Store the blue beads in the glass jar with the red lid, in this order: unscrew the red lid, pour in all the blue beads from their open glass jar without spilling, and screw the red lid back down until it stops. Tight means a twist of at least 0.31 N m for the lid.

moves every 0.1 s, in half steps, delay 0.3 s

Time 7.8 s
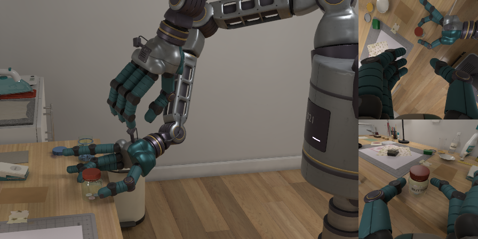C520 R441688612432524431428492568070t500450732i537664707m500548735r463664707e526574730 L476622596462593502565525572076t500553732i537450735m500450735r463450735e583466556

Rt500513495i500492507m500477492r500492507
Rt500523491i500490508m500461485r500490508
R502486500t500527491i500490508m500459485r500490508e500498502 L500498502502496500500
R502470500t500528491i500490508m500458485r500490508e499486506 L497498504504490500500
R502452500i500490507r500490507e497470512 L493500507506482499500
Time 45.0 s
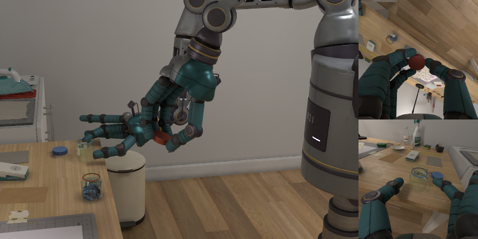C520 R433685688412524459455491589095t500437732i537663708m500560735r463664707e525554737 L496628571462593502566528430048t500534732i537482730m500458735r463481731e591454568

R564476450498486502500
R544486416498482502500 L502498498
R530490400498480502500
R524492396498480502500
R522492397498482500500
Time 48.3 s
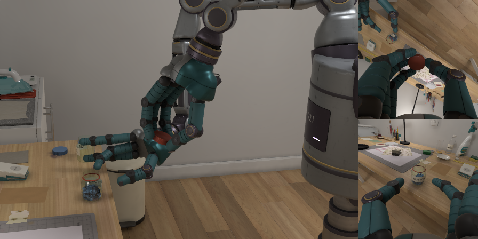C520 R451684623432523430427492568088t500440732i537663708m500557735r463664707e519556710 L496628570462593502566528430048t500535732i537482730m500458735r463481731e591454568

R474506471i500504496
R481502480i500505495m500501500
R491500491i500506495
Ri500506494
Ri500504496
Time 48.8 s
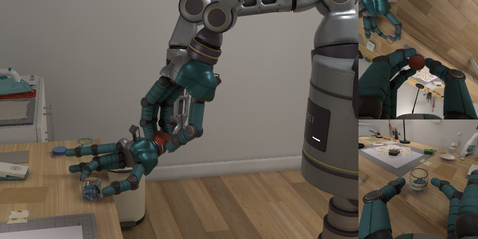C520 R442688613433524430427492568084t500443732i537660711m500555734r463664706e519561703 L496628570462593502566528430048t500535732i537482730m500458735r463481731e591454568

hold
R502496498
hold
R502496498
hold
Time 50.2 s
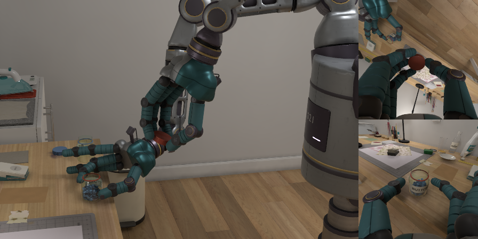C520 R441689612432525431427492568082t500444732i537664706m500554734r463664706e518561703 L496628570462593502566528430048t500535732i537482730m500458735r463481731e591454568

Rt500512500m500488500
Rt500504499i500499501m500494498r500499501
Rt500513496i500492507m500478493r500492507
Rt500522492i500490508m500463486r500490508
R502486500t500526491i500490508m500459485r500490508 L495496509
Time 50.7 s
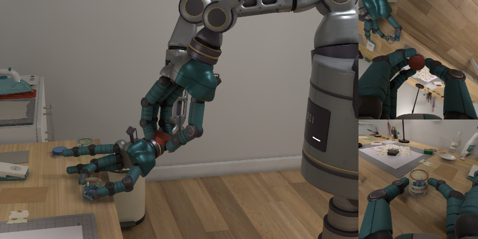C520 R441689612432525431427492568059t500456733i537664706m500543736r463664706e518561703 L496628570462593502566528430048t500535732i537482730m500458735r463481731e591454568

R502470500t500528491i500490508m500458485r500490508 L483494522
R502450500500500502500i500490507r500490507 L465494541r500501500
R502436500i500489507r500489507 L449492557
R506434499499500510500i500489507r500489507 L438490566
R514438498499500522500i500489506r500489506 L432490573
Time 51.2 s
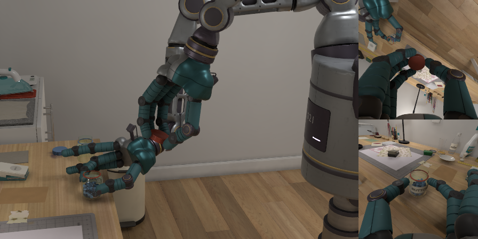C520 R441683612432525431427491568057t500457731i537649719m500542734r463649719e518556703 L492628575462593502566528430048t500535732i537482730m500458735r463481731e589455570

R520450496500500530500i500489506r500489506 L431492577
R522460495498500532500i500489506r500489506 L429490577
R521466493498500532500i500490505r500490505 L429490575
R520470496498500531500 L429490575
R516476496497500525500 L434490573
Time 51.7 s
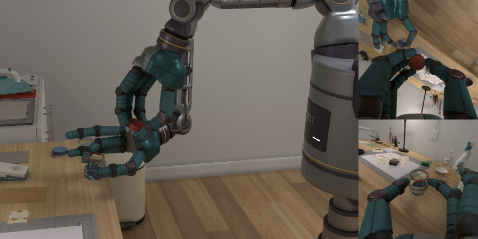C520 R444669611428512431431477568057t500457731i537632728m500542734r463632728e518551703 L473626594464593501567527431048t500535732i537482730m500458735r463481731e578461583

R512482499498500518500 L440490566
R508486497497500510500 L450492552
R506492497499500504500 L466494536
Re501510490 L482494520
hold
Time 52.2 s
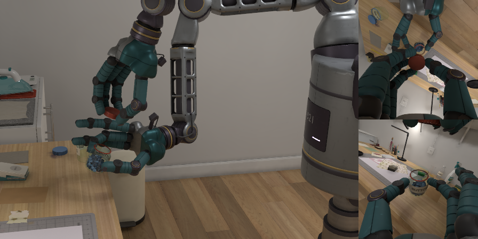C520 R448663611427498431436464568057t500457731i537626731m500542734r463626731e518557702 L455625613464593501567526430048t500535732i537482730m500458735r463481731e569469595

hold
hold
hold
hold
R502496500
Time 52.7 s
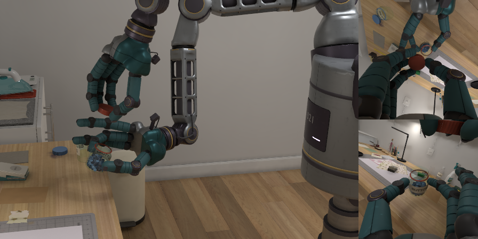C520 R448663611427498432437464569057t500457731i537626731m500542734r463626731e518558702 L452625616463593501566528430048t500535732i537482730m500458735r463481731e568470597

L503496496
hold
hold
hold
hold
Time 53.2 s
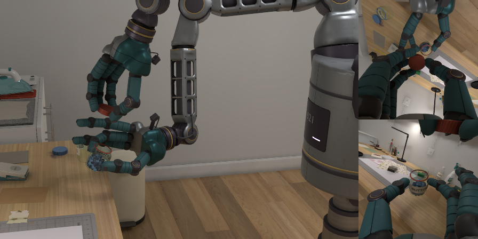C520 R448663611427498432437464569057t500457731i537626731m500542734r463626731e518558702 L452625615462593502566528430048t500535732i537482730m500458735r463481731e568470596

hold
hold
hold
hold
L507510491505500505500
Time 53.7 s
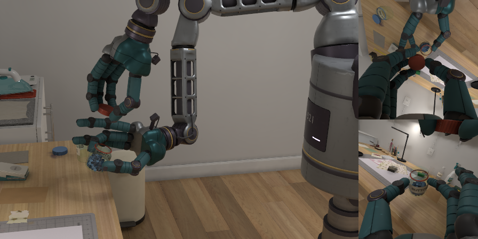C520 R448663611427498432437464569057t500457731i537626731m500542734r463626731e518558702 L452625615462593502566528430048t500535732i537482730m500458735r463481731e568470596

L510526483509502511500
L516546470514506518500
R502496498 L520558465519508522500
L523564461521510524500
L522562463521508524500
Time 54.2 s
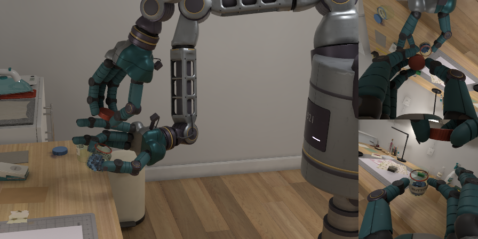C520 R448663611427498432437464569057t500457731i537626731m500542734r463626731e518558702 L453630612456589507563537431048t500535732i537482730m500458735r463481731e568471591

L515554474519506520500
L506542485512504513500
L497528494507504505500
L493520505
L490508503
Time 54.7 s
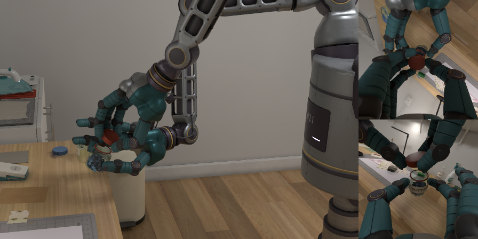C520 R448664611427498432437464569057t500457731i537626731m500542734r463626731e518558702 L456646606441577523550557435048t500535732i537482730m500458735r463481731e564482571

R502496502498500502500 L493500507500500500500
L495496507
R502496500 L495496507498498500500
R502494500500500500500 L495496507493496493500
L495494509486494484500
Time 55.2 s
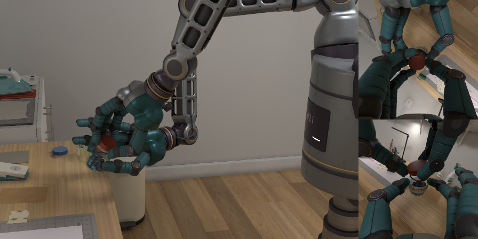C520 R448664611427497432437464569057t500457731i537626731m500542734r463626731e518559702 L454649607441577525549558435048t500535732i537482730m500458735r463481731e562487568

L495494509481492478500
L493492509479492478500
L495494507479492480500
L495496505482492484500
L498498502487494490500
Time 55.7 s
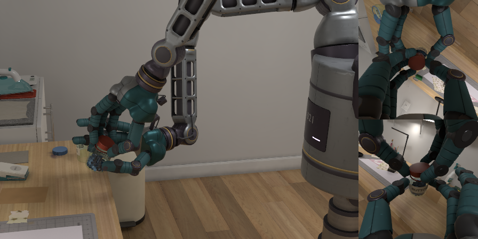C520 R448663611427497431437464569057t500457731i537626731m500542734r463626731e518558702 L452649608452587513559543432048t500535732i537482730m500458735r463481731e560484584

L500500500491496495500
R504496498 L501500496494498497500
L502498498496498499500
L504498498496498499500
hold
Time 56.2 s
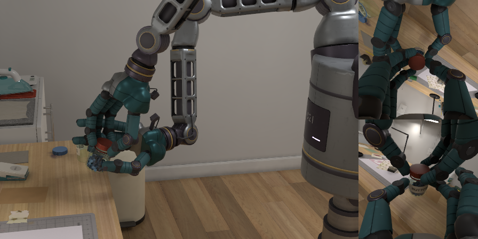C520 R448664611427497432437464569057t500457731i537626731m500542734r463626731e518558702 L451650609461592502566529431048t500535732i537482730m500459735r463481731e558485597

hold
L502498498
L502498498496510500500
L502498498490524499500
L502500498482540500500
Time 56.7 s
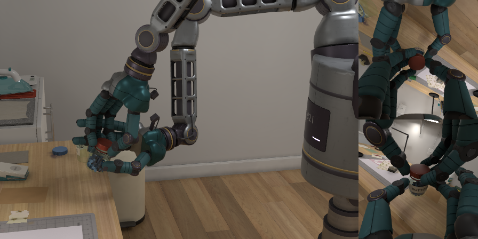C520 R448664611427497431437465569057t500457731i537626731m500542734r463626731e518558702 L451650609461592500566528431048t500535732i537482730m500459735r463481731e558485599

L500498496478552501500
R502494500 L500498496476556499500
L500498496476558499500
L500498498476558499500
L502498498476558501500
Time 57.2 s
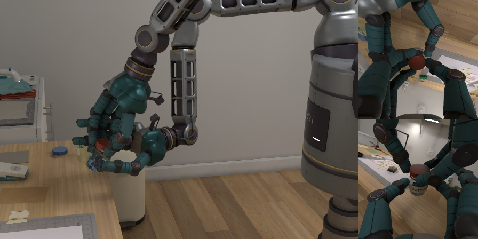C520 R448664611427497432437465569057t500457731i537626731m500542734r463626731e518559702 L451650608461592500534515407048t500535732i537482730m500459735r463481731e557485595

L501498496476558501500
L502498498476558501500
L500500498476558501500
L500500498474558499500
L502498498474558499500
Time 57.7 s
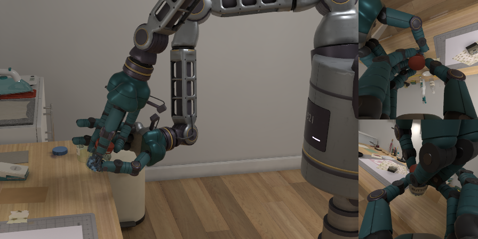C520 R448664611427497432437464569057t500457731i537626731m500541734r463626731e518559702 L450650608461592501478492403048t500535732i537482730m500459735r463481731e557487587

L502498498476558501500
L502498498478558501500
L502498498476558501500
L502500498476558501500
L504500500476558499500
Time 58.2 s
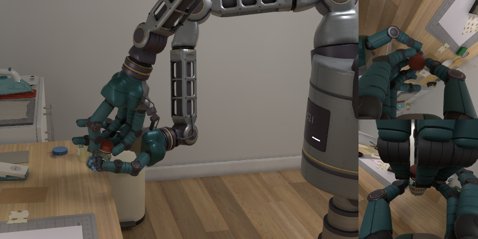C520 R448664611427497432437464569057t500457731i537626731m500541734r463626731e518559702 L450650609461592500431471434048t500535732i537482730m500459735r463481731e557490579

L504500500476558499500
L504500500476558501500
L504498500478558501500
L504498498476558501500
L504500498476558499500
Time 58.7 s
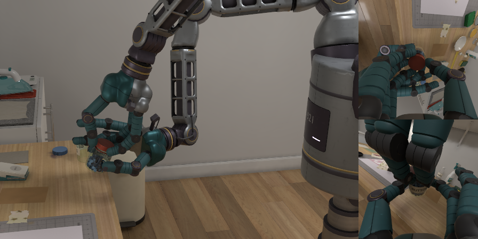C520 R448664611427497432437464569057t500456731i537626731m500541734r463626731e518559702 L450650609461592500408462489048t500535732i537482730m500459735r463481731e557493573

L504500500476558499500
L506500497476558501500
L506500499476558501500
L506500499476558499500
L506502497476558499500
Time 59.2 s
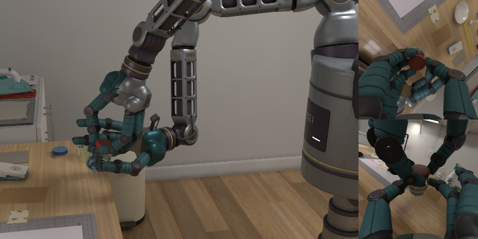C520 R448664610427497432437464569057t500456731i537626731m500541734r463626731e518559702 L450650610461592500419466548048t500535732i537482730m500459735r463481731e557496567

L506502497476558499500
L506502497476558499500
L506500497476558499500
L506500497476558499500
L505500495476560499500
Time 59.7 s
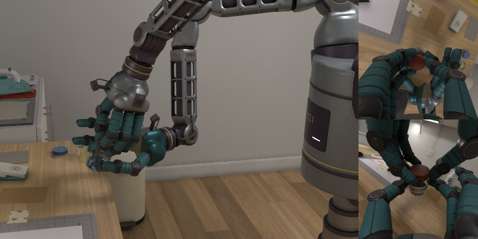C520 R448664610427497432437464569057t500456731i537626731m500541734r463626731e518559702 L450650610461592500459483589048t500535732i537482730m500459735r463481731e557499564

L505502495476558501500
L505502495480550500500
L505500495482542500500
L505500495486534500500
L505500495490524499500
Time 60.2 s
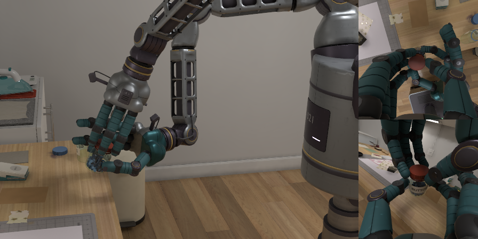C520 R448664610427497432437464569057t500456731i537626731m500541734r463626731e518559702 L450650610461592501512504599048t500535732i537482730m500459735r463481731e557501560

L505500495492520499500
L503502496490520499500
L503502496490520499500
L505500495490520499500
L505500495492520501500
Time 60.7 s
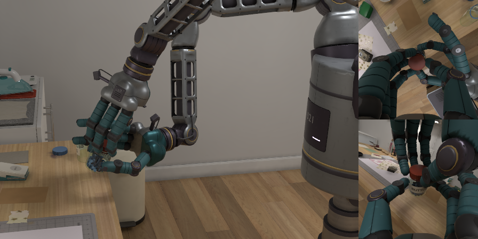C520 R448664610427497432437464569057t500456731i537626731m500541734r463626731e518559702 L451650610462592501537515592048t500535732i537482730m500459735r463481731e557502559

L503502496492522501500
L503502496490522499500
L503500496490520499500
L504500498492516501500
L506500497494512501500
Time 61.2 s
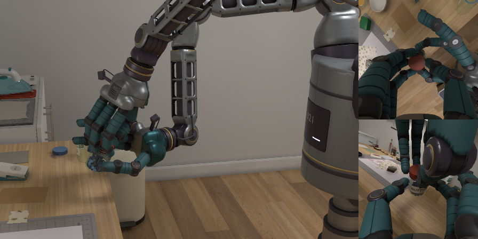C520 R447664610427497432438464569057t500456732i537626731m500540734r463626731e518559702 L451651610462592501554522582048t500535732i537482730m500459735r463482731e557502558

L503500496496508500500
Ri500499501m500461487r500499501 L503500496496508499500
R502496500500500500500 L504496500500500500500
hold
L504498500
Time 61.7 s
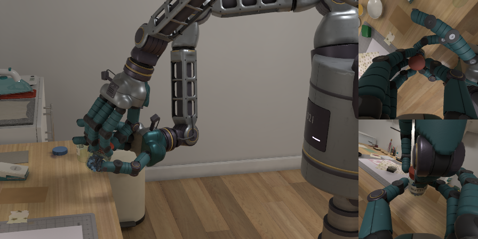C520 R447664611426497433438464570057t500455732i537625732m500540733r463625732e518559702 L451651610462592501561525575048t500535732i537482730m500459735r463482731e557503558

hold
hold
Lm500523493r500500499
Lt500491497m500515496r500499500
Lt500501500m500501500r500500501
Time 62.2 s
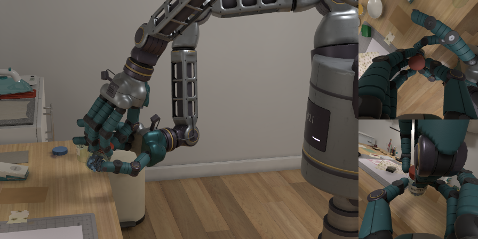C520 R447664611426496433438464570057t500455732i537625732m500540733r463625732e518559702 L451651610461592501560524577048t500535732i537482730m500459735r463482731e557502558

Li500499500m500499500r500499500
Lt500502500i500498500m500499500r500498500
Lt500502500i500497500m500499500r500497500
Lt500503500i500496500m500498500r500496500
Lt500509500i500482503m500492500r500482502
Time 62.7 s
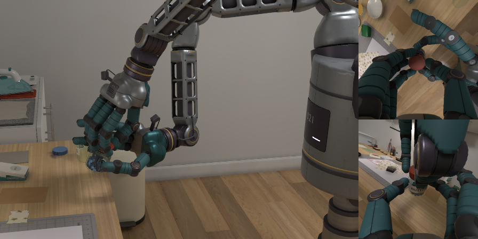C520 R447664611426497433438464570057t500456732i537625732m500540734r463625732e518559702 L451651610461592501560524576053t500537732i537481730m500456735r463481731e557502558

Lt500513500i500470504m500487500r500476503
Lt500515499i500467503m500485499r500474502
Lt500511500i500481502m500491500
Li500494501m500497500r500491501
Lm500502500
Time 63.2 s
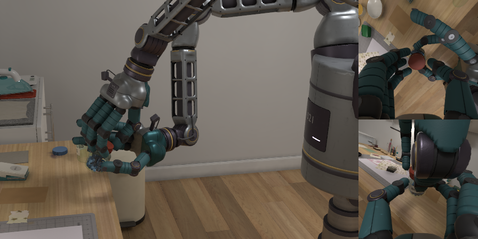C520 R447664611426497433438464570057t500456732i537625732m500541734r463625732e518559702 L451651610461592501560525576077t500549732i537454734m500444735r463457734e557502558

Lt500501500i500501500m500504500
Lm500505500r500499500
Lm500505500
hold
hold
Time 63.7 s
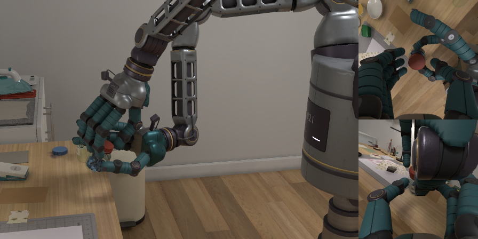C520 R447664611426497433438464570057t500456732i537625732m500541734r463625732e518559702 L451651610461592501560525576084t500555732i537447735m500443735r463448735e557502558

hold
hold
hold
L506486499502498500500
L514470498502494500500
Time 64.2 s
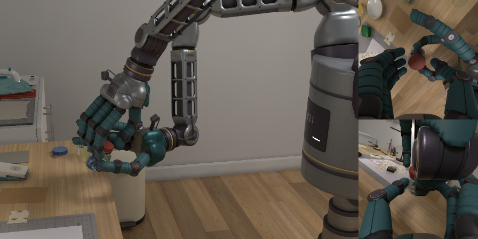C520 R447664611426497433438464570057t500456732i537625732m500541734r463625732e518559702 L451651610461592501560525576081t500555732i537447735m500446735r463447735e557502558

L524452497504490501500
L532436494506484501500
R500498500500500496500 L542432483508480499500
R496506500501500490500 L555438469510476497500
R492516501500498482500 L563446456514472496500
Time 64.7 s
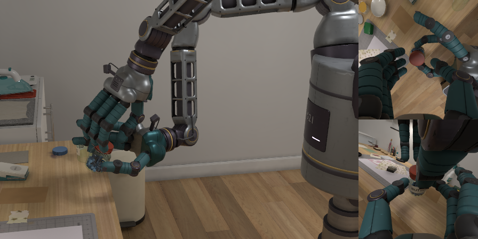C520 R447664611426497432438464570057t500456732i537625732m500541734r463625732e518559702 L455642609460592501553523581081t500555732i537447735m500446735r463447735e562494556

R488524501501498476500 L567452452514470498500
R482528504500498470500 L565456452512472497500
R480530504500496468500 L557462459510476497500
R480538504502496468500 L544470466510480497500
R484546504503498471500 L531478476505486495500
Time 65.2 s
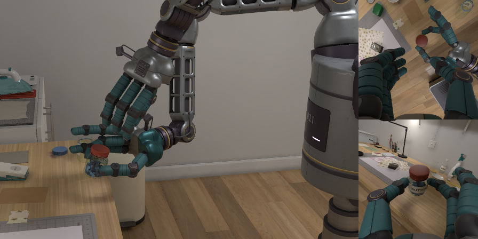C520 R444670611428509431431477569057t500456732i537625732m500541734r463625732e518555703 L471628599460592501531513594081t500555732i537447735m500447735r463447735e577477549

R490550503504500479500 L518486486503492496500
R498552502 L507494495
R502540502
R504528501 L502498500
R502512502
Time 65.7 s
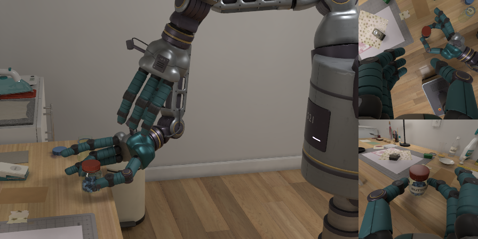C520 R440684611433524430426492567057t500456732i537625732m500541734r463625732e518557703 L478623594461592501520507598081t500555732i537447735m500447735r463447735e585471545

hold
hold
hold
hold
hold
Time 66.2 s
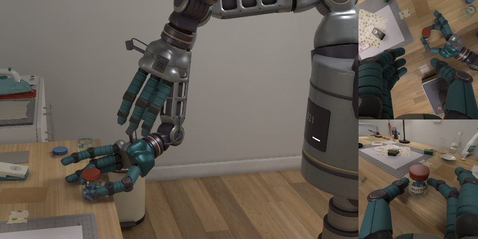C520 R440689612433524430427492568057t500456732i537625732m500541734r463625732e518561703 L478623593461592501520507598081t500555732i537447735m500447735r463447735e584472545

hold
R502496502 L502496504
hold
hold
hold
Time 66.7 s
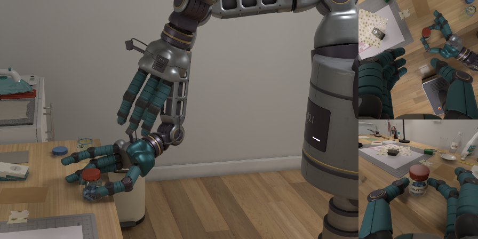C520 R440689612433525430427492568057t500456732i537625732m500541734r463625732e518561703 L478623594461592501520507598081t500555732i537447735m500447735r463447735e584472545

Rt500527491m500462487
Rt500513496m500481495
Rt500499500m500499500
Rm500501500
Rt500499500m500501500
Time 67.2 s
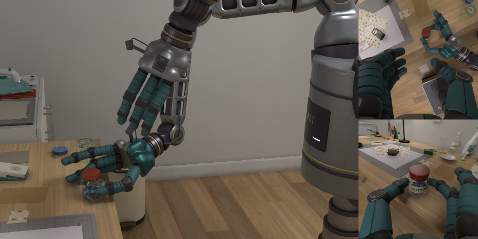C520 R440689612433525430427492568057t500456731i537625732m500541734r463625732e518561703 L478623594461592501520507598081t500555732i537447735m500447735r463447735e584472545

Rt500498500m500501500
Rt500497500m500502500
Rt500490500i500518491m500509500r500518490
Rt500486500i500522488m500515500r500522488
Rt500486500i500527483m500515500r500527483
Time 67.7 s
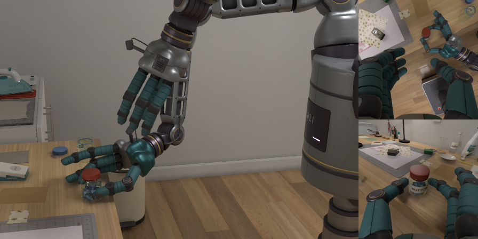C520 R440689612433525430427492568064t500453732i537625732m500544735r463625732e518560703 L478623594461592501520507598081t500555732i537447735m500447735r463447735e584472545

Ri500522484m500509500r500521485
Ri500516487r500516487
Ri500510492r500510492
Rr500506495
Ri500502498
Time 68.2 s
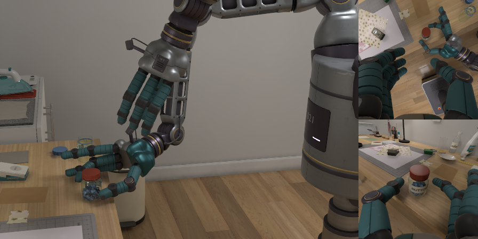C520 R440689612433525430427492568094t500438732i537659711m500560735r463658712e518560703 L478623594461592501520507598081t500555732i537447735m500447735r463447735e584472545

hold
Ri500501499
R509494507
R520488518i500506494
R534480534i500504496
